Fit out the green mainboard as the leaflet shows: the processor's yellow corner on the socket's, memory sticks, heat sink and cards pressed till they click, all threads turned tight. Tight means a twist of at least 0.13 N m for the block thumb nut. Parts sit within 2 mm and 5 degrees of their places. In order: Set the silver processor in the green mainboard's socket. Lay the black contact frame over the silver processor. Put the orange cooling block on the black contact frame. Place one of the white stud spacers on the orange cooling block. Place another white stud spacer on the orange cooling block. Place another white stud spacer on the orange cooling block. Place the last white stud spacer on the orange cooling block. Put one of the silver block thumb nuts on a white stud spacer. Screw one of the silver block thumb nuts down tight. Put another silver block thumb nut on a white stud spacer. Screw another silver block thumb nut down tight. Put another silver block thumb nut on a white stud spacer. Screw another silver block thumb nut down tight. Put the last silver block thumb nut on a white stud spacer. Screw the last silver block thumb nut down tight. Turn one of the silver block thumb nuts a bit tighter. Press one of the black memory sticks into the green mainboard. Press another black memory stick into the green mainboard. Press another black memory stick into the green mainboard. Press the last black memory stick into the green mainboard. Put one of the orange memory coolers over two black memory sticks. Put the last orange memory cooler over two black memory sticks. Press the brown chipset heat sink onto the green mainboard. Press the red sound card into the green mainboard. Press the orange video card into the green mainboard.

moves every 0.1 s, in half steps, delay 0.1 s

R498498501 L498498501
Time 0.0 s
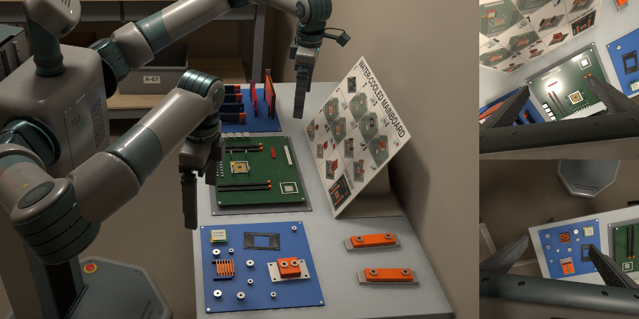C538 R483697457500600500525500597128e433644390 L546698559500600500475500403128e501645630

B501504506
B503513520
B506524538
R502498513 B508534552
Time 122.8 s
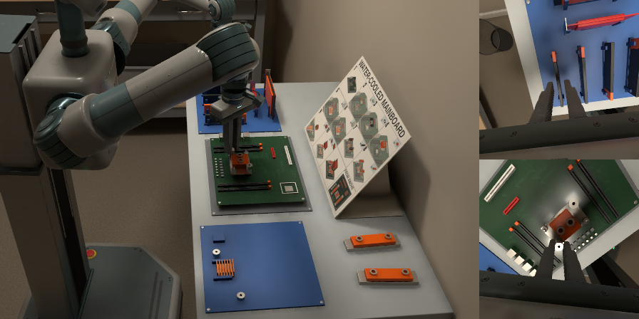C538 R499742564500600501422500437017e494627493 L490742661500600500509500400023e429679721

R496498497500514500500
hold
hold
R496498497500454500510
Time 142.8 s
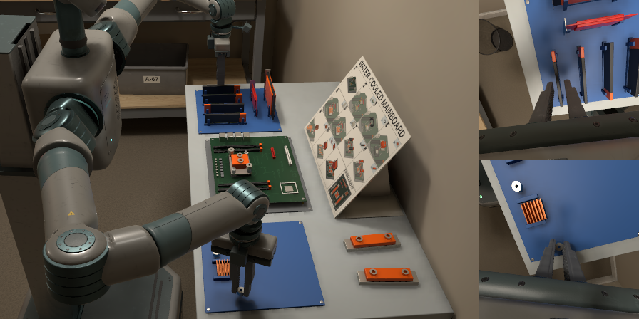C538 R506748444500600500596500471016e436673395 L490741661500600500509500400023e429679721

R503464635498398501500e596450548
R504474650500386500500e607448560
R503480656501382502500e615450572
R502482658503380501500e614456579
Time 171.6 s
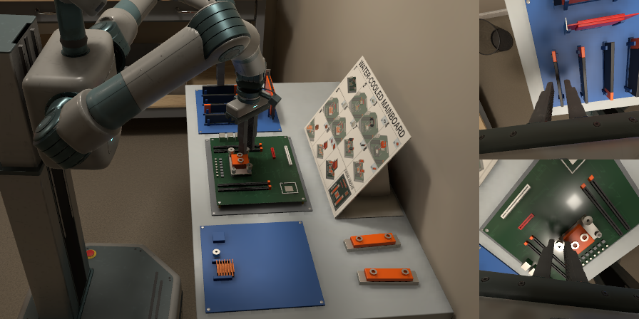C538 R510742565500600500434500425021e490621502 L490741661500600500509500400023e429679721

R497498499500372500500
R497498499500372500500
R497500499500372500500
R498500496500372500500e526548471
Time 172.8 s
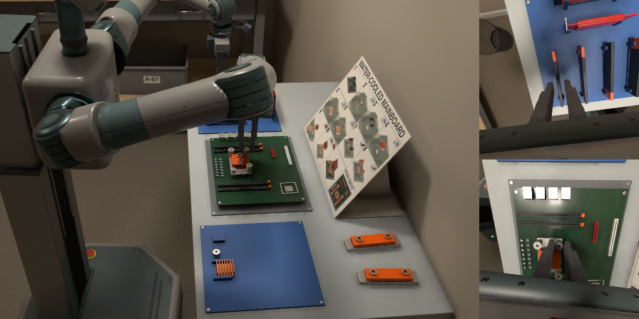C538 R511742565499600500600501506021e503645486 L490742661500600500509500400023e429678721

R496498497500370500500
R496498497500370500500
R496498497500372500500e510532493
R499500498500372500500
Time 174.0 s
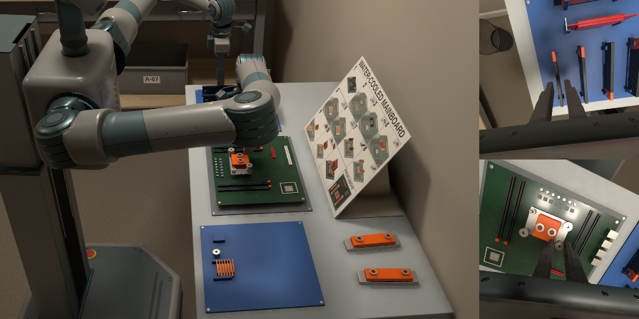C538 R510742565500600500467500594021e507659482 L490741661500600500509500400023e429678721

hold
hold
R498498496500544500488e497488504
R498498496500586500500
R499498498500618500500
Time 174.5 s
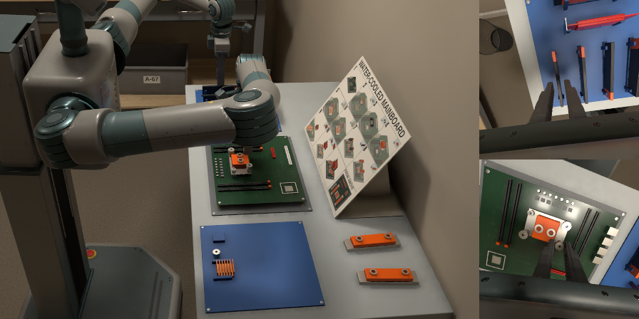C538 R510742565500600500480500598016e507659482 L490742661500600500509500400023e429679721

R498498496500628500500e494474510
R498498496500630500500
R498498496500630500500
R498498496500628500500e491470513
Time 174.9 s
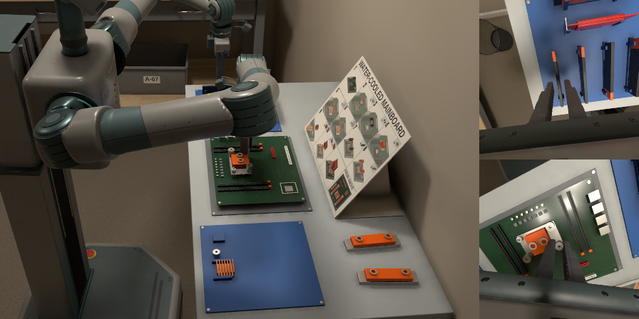C538 R510742565500600500553500585016e506654483 L490741661500600500509500400023e429678721

R498498496500628500500
R499498498500628500500
R499498498498630501500e488466517
R499498498498630501500
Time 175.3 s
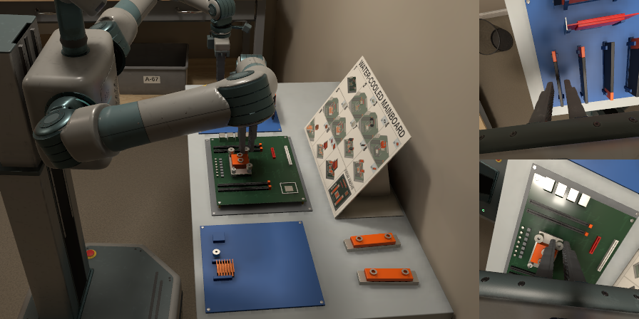C538 R510742565500600500597500523016e504649484 L489742661500600500509500400023e429678721

R499498498500630500500
R499498498499628498500
R499498498499628498500e484460522
R499498498499628498500
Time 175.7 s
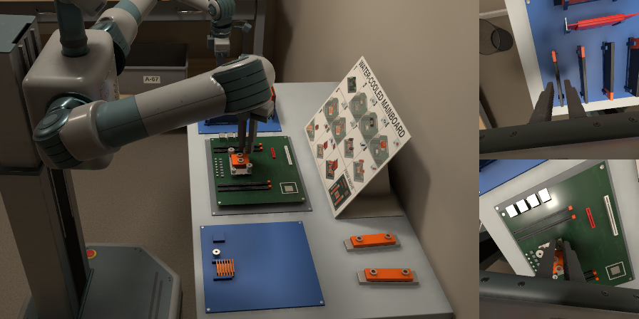C538 R510743565499600500585501447016e502642487 L490741661500600500509500400023e429679721

R499498498499630498500
R499498498499630498500e479454529
R499498498500624500500
R499498498500496500500
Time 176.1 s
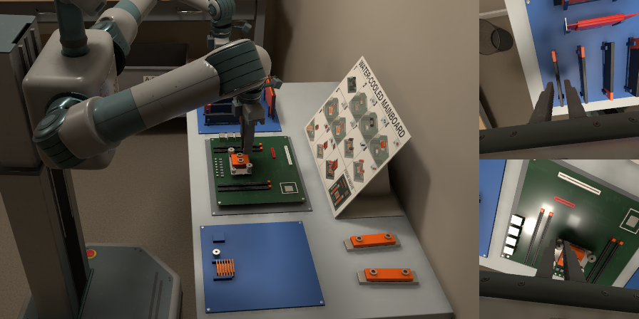C538 R510743565500600501523501403016e499635490 L490741661500600500509500400023e429679721

hold
hold
hold
hold
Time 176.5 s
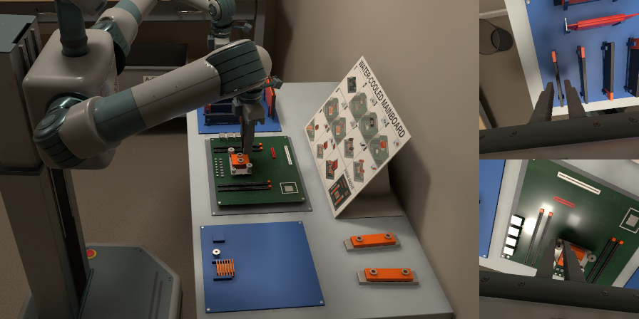C538 R510743565499600500533500406016e499635491 L490741661500600500509500400023e429678721

R499498498502532499500
R499498498502562499500
R499498498500560500500
R499498498500536500500
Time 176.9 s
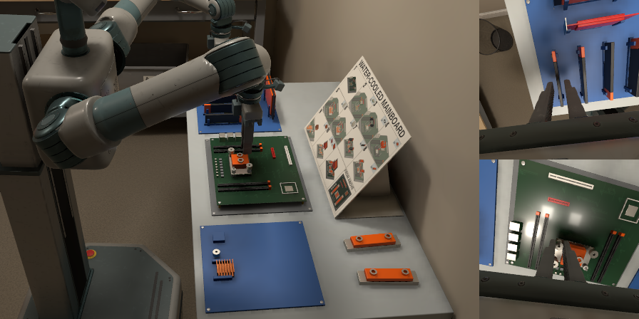C538 R510743565500600501513501401016e498634491 L490741661500600500509500400023e429678721

hold
hold
hold
R499498498500502500510
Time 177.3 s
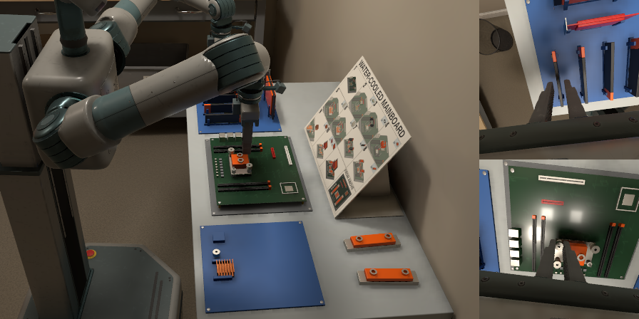C538 R510743565499600501504501400016e498633492 L490741661500600500509500400023e429678721

R499498498500500500505
R496494497
R496474496
R494450488499494498510e483474484
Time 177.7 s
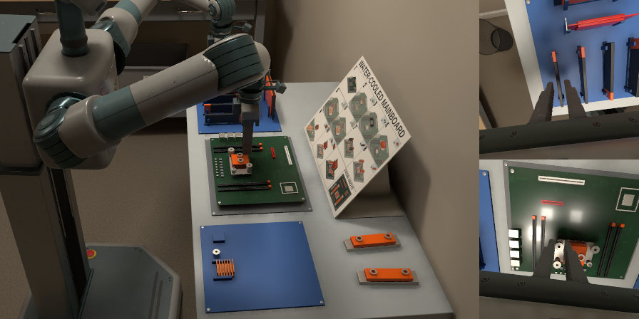C538 R510742565499600501504501400021e498633492 L490742661500600500509500400023e429678721

R489436456499476498500e476470449
R482442420500456500500e476480409
R473468381500436500500e480502371
R469496359501424502500e480522353
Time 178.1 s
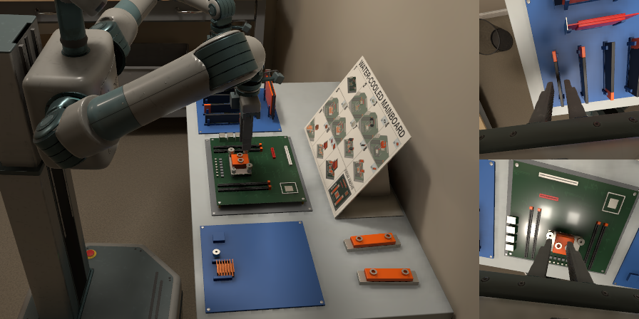C538 R508732557500600500521500402031e494628484 L489742662500600500509500400023e429679721

R466514349501416502500e474536347
R467518346500414500500
R465518347498414501500
R465518347498414501500
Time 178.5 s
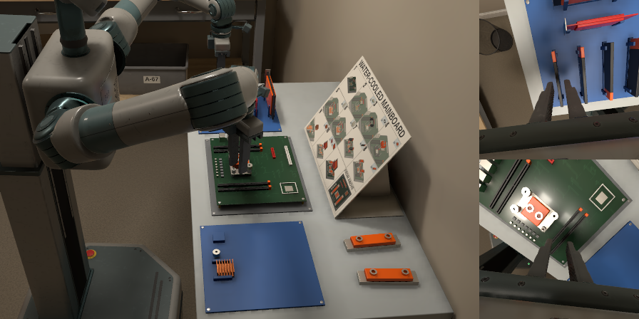C538 R503734531500600501566501424031e489633456 L490741661500600500509500400023e429679721

R465520347498414501500e430558352
R467520346498414501500e415560355
R466520345499414498500e399562363
R465520347499414498500e387564369
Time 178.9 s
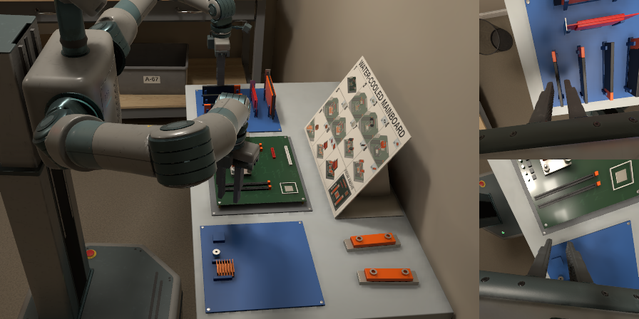C538 R497738504500600501595501467031e476643429 L490741661500600500509500400023e429679721

R466520353499418498500
R470524365498426501500
R478534404498446501500
R487542444498468501500
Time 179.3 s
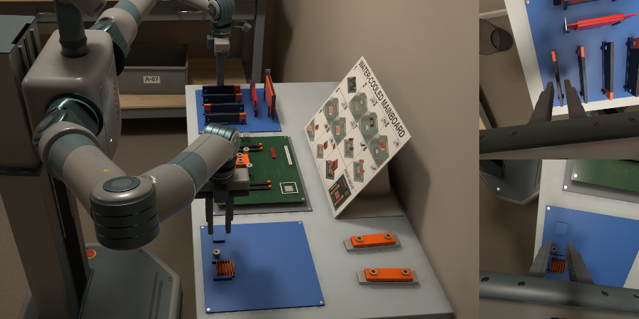C538 R492742479500600501599500515031e455655407 L489741661500600500509500400023e429679721

R495532478
hold
R499502498
hold
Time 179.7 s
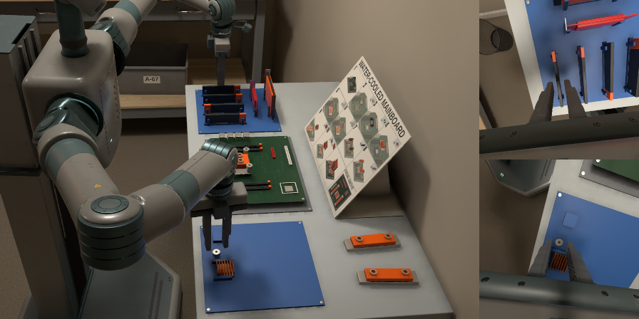C538 R491747475500600501597500524031e450662402 L490741661500600500509500400023e429679721

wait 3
R498500501
hold
R498500501
hold
hold
R500510500
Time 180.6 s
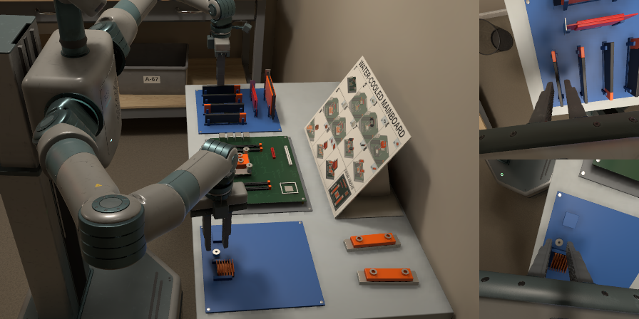C538 R491747475500600501597500524031e450661402 L490741661500600500509500400023e429679721

R498522501
R497532499
R497532499
R497522499
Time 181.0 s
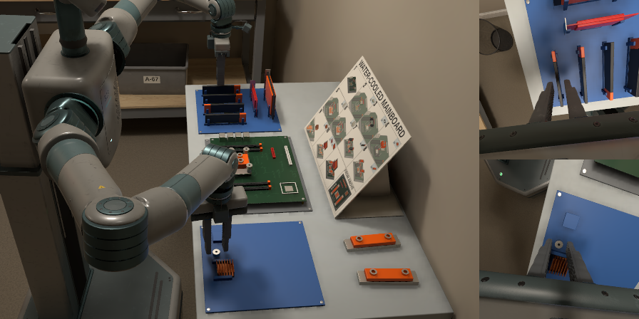C538 R491751475500600501597500524031e451663402 L490741661500600500509500400023e429679721

hold
hold
R500498500500500500481
hold
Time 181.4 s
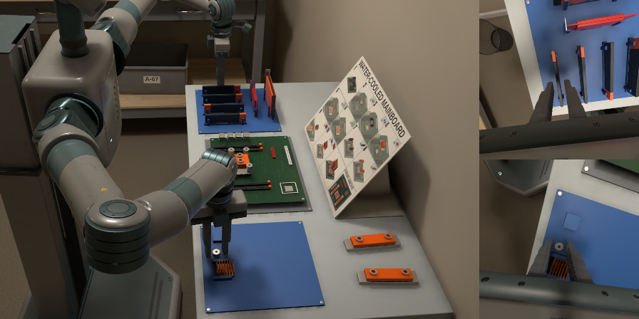C538 R491753475500600501597500524031e452664402 L490741661500600500509500400023e429679721

hold
hold
R497498499
R497498499500500500494
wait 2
R500472504499494498500
R500446513499484498500
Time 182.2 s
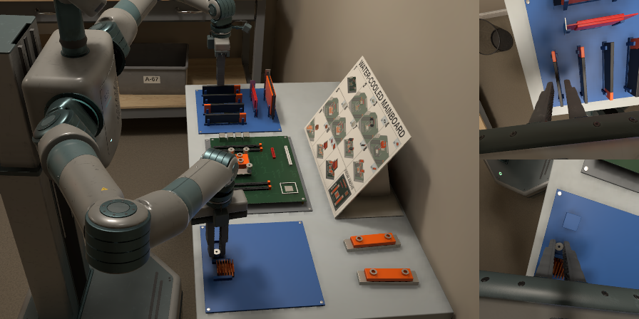C538 R491753475499600501597500524016e452664402 L490741661500600500509500400023e429679721

R505436545499450498500
R509448576500416500500
R513464601498388501500e595454573
R513474610500378500500e597454585
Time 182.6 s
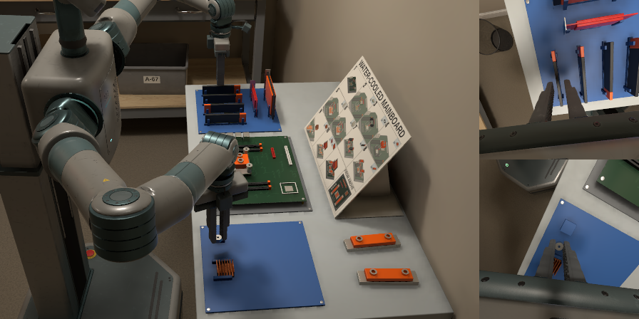C538 R492744481501600500588499548016e456659406 L489741661500600500509500400023e429679721

R514480612500376500500e596464588
R511480611502376499500e588472590
R511482611503376501500e585482593
R513482610503376501500e580486596
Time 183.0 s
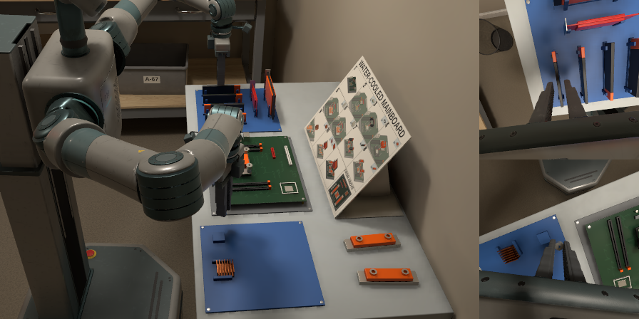C538 R495740501500600499532501595016e473652422 L490742661500600500509500400023e429679721

R516482611502376499500e577492598
R513482610502374499500e570496599
R513480610502374499500e566504599
R513480610500376500500e561504603
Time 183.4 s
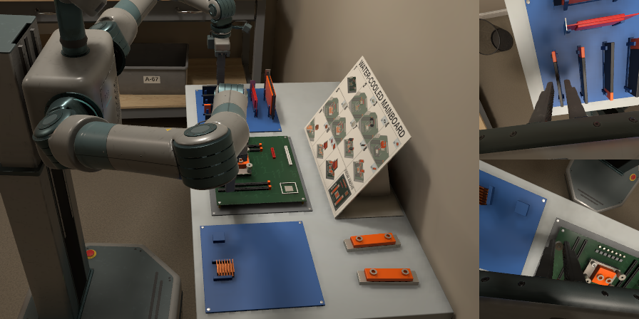C538 R498737520500600500458500591016e487649439 L490741661500600500509500400023e429679721

R513482605500380500500e556510602
R512488599502388499500e548514595
R508508572502416499500e537524564
R504528543502448499500e527530540
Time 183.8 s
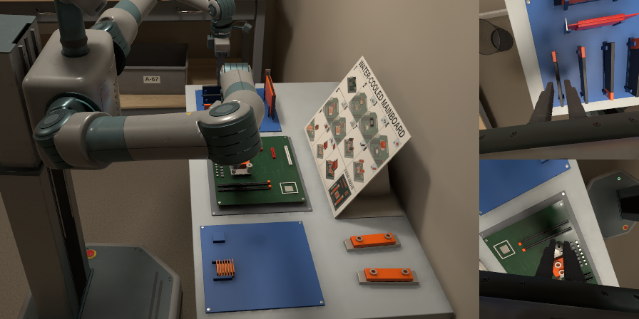C538 R501734540500600499408500539016e497650457 L490742661500600500509500400023e429679721

R499528516502476499500e515524521
hold
hold
hold
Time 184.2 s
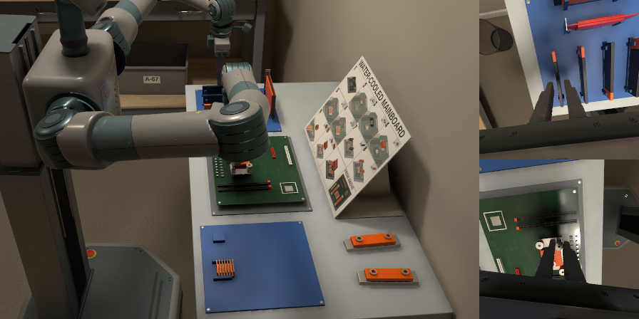C538 R501738545500600500401500516016e501654462 L490741661500600500509500400023e429679721

hold
R499498498
R499502498500496500500
R498506496500490500500
R498508496500488500500
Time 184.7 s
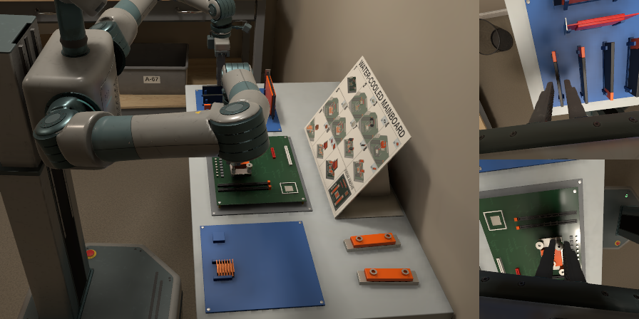C538 R501739545500600500401500516016e501654462 L490741661500600500509500400023e429679721

R498510496
R499510498
R497510499
R497508499
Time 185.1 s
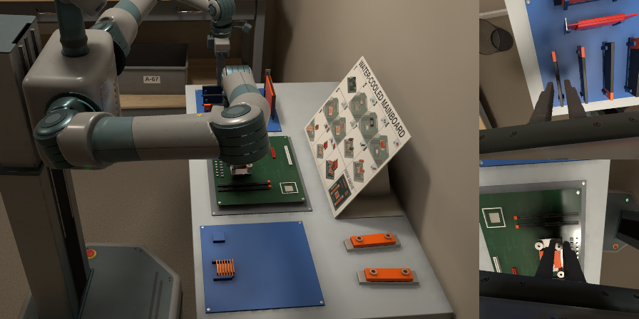C538 R501740545500600500401500511016e501655462 L490741661500600500509500400023e429679721

hold
hold
hold
hold
R499500498500546500500
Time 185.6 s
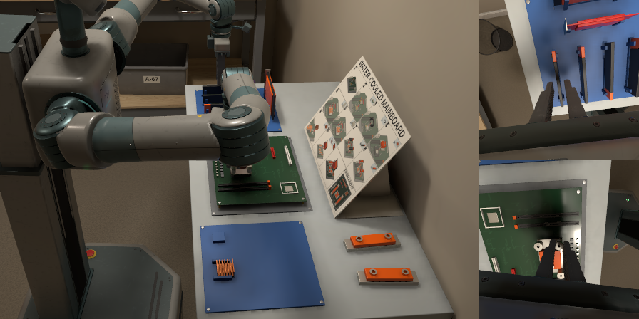C538 R501742545500600500401500511016e502656462 L490741661500600500509500400023e429679721

R499500498500592500500e496482506
R497500499500626500500
R497500499500634500500e494472510
R497500499500636500500
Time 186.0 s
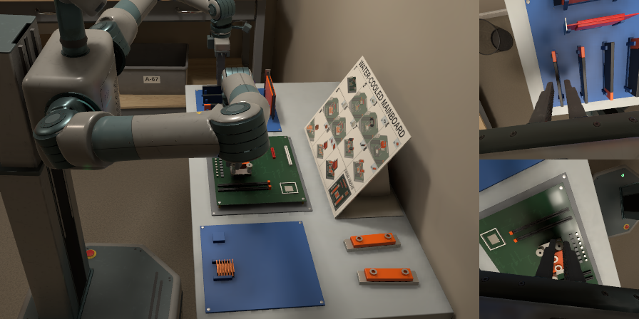C538 R501742545500600500414500551016e501654463 L489741661500600500509500400023e429679721

R497500499500636500500e494472510
R497500499500636500500
R497500499500636500500e493470513
R497500499500636500500
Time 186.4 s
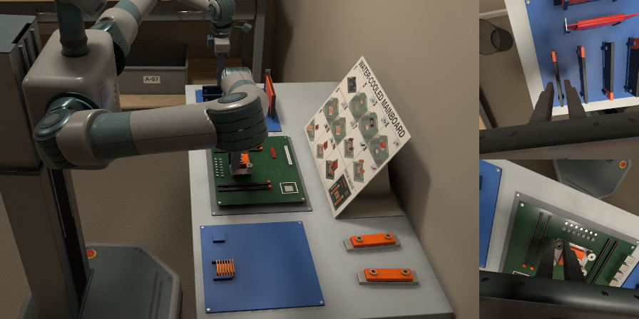C538 R501742545500600500479500598016e500649464 L490741661500600500509500400023e429679721

R498500501500636500500e492470515
R498500501500638500500
R498500501500638500500e489464519
R498500501500636500500
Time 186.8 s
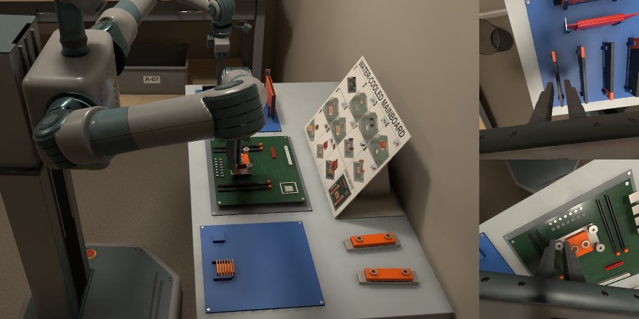C538 R501742545500600500558500581016e498643466 L489742661500600500509500400023e429679721

R498500501500636500500
R498500501500636500500e487464522
R498500501500636500500
R500500500499636498500
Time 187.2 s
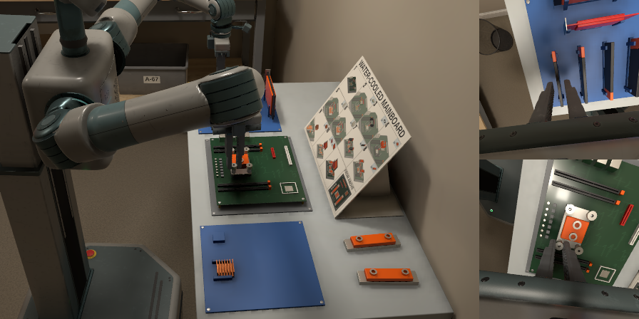C538 R501742545500600500599501512016e496637469 L490741661500600500509500400023e429679721

R500500500499636498500e483458529
R500500500501636497500
R500500500501636497500e478452536
R500500500501638497500
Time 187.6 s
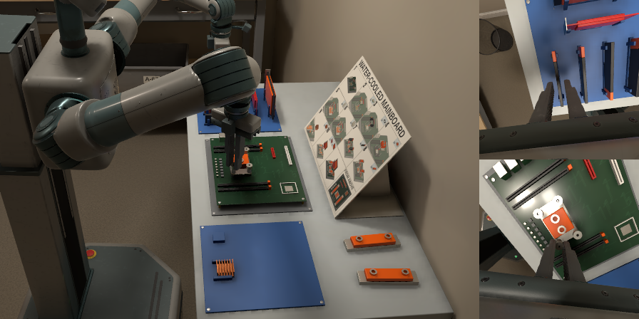C538 R501742545499600499576500435016e493629474 L489741661500600500509500400023e429679721

R500500500499638498500
R500500500500636500500e473452548
R500498500500636500500
R500498500499636498500
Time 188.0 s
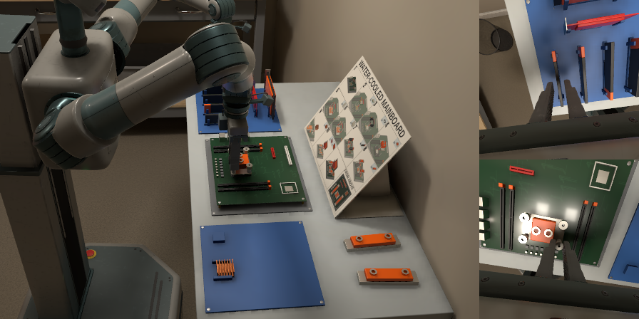C538 R501742545499600500503500400016e488621480 L489741661500600500509500400023e429679721

R499498498499636498500
R499498498499636498500
R499498498499628498500
R499498498499590498500
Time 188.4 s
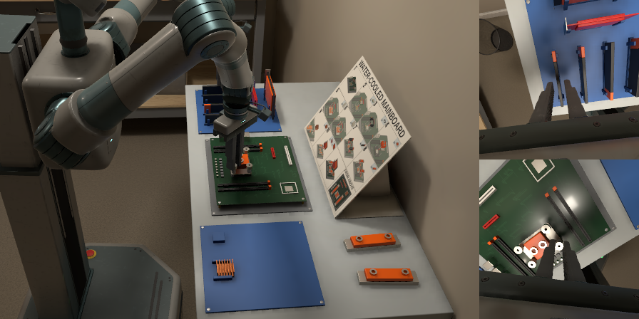C538 R501742545499600500429500430016e482612490 L490741661500600500509500400023e429679721

R499498498499546498500
hold
hold
R499498498500500500500
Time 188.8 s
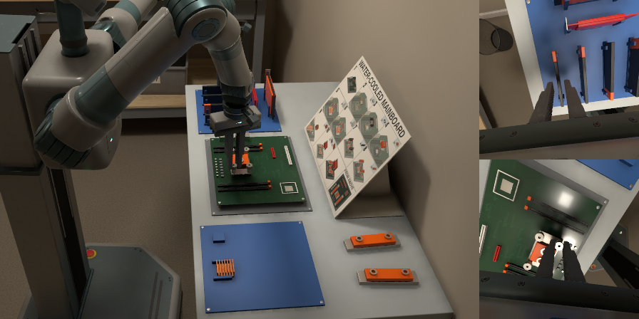C538 R501742545500600500407500463016e478608497 L490741661500600500509500400023e429679721

hold
hold
R499498498500454500510e534534452
R499498498500408500505e558566410
R499498498500374500500
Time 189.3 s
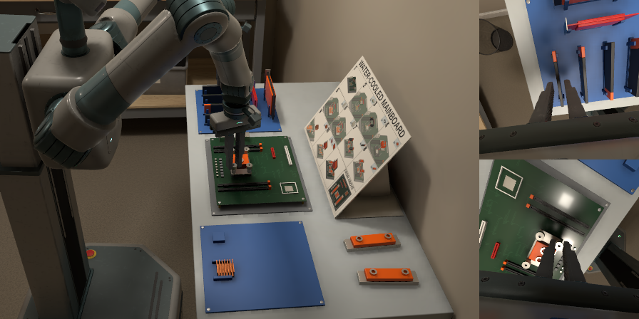C538 R501742545500600500413500451022e479609495 L489741661500600500509500400023e429679721

R501500497500366500500
R500500500500364500500
R498498501500364500500
R497498499500364500500
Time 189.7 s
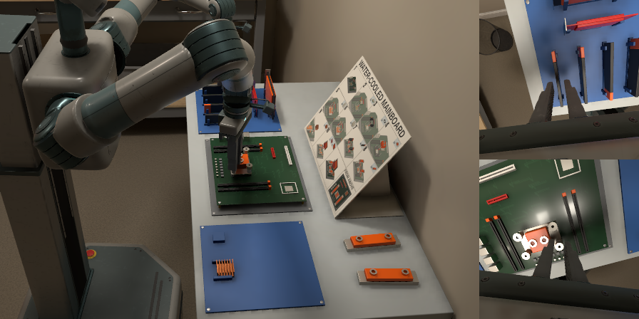C538 R501742545500600499476499403021e488621481 L490741661500600500509500400023e429679721

R499498498501364502500
R496500497501364502500e524550468
R497500499501364502500
R497500499502364499500e519542475
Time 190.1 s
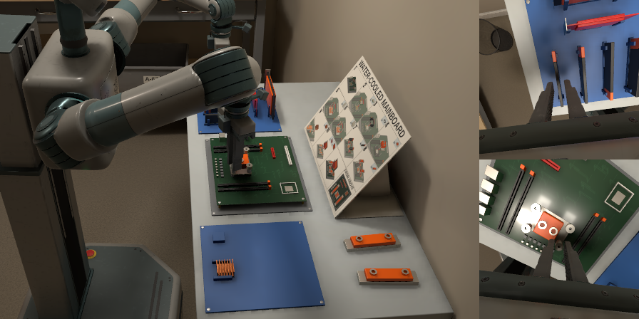C538 R501742545500600499555500416021e493630473 L490741661500600500509500400023e429679721

R497498499502364499500
R496498497500364500500
R496500497500364500500e516540483
R497500499500364500500
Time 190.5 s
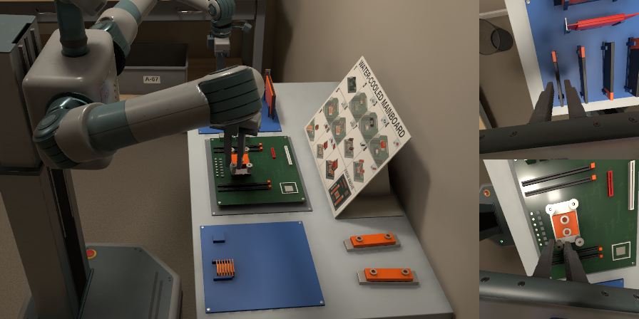C538 R501742546500600500599500484021e496638469 L490741661500600500509500400023e429679721

R497500499500364500500
R497498499500364500500e512536487
R498498496500364500500
R498498496500362500500e510534488
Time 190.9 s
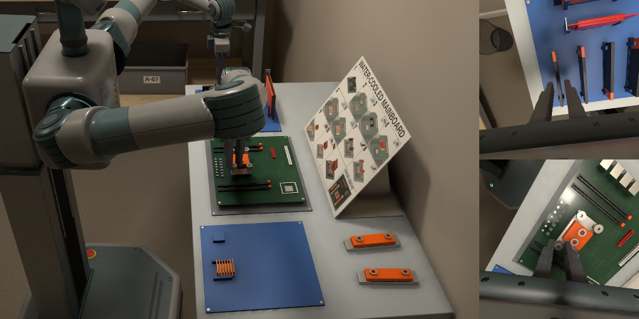C538 R501742546500600500579500562021e499644466 L490742661500600500509500400023e429679721

R498498496500362500500
R499498498500364500500e510530493
R497500499500364500500
R497500499500364500500e508528494
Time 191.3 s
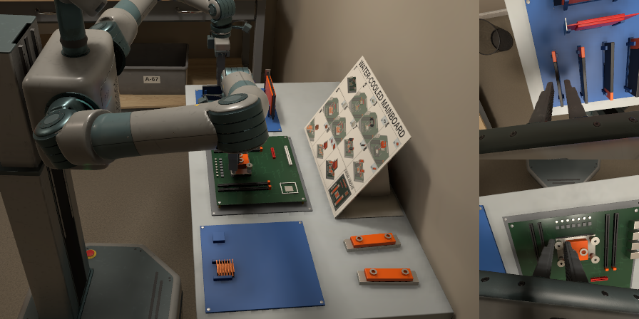C538 R501741545500600500507500600021e500650464 L490741661500600500509500400023e429679721

R497500499500364500500
R499498498500364500500e507526496
R499498498500364500500
R499498498500362500500
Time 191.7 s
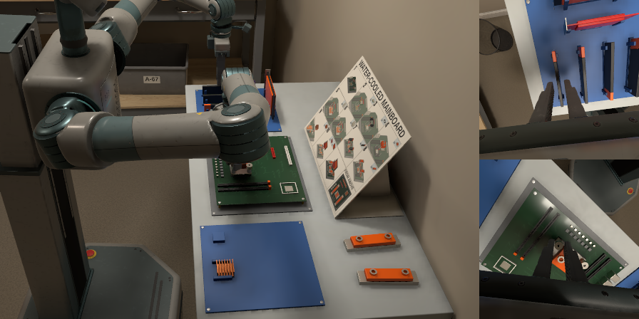C538 R501742546500600500431500573021e501655462 L490741661500600500509500400023e429679721

R496500497500370500500e505522497
R498498496500410500500
R497498499499454498500
R497498499
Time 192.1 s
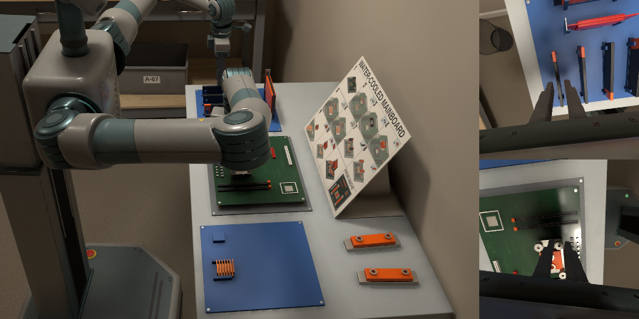C538 R501742545499600500401499513021e502659462 L490742661500600500509500400023e429679721

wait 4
R498498496
hold
hold
R496498497502546499491
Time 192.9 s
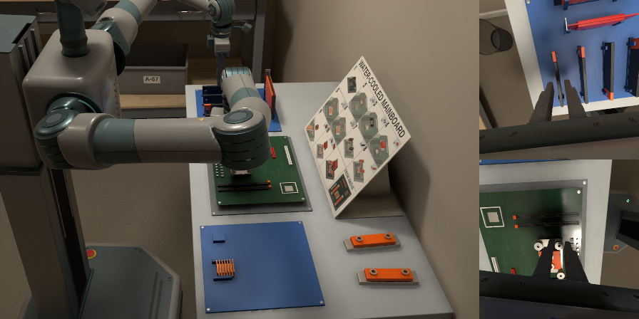C538 R501742545500600500400500510021e502658462 L490741661500600500509500400023e429679721

R496498497502592499500
R498498496500626500500e496482502
R498498496500634500500
R498498496500636500493e494472505
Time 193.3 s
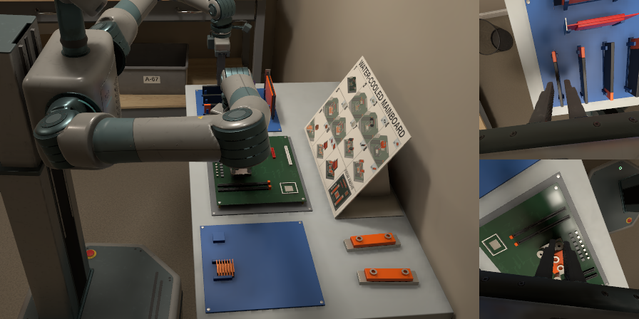C538 R501742545500600500419500559017e502657462 L490741661500600500509500400023e429679721

R499498498500636500504
R497498499500636500500e494470510
R497498499500638500500
R499498498500638500500e493470513
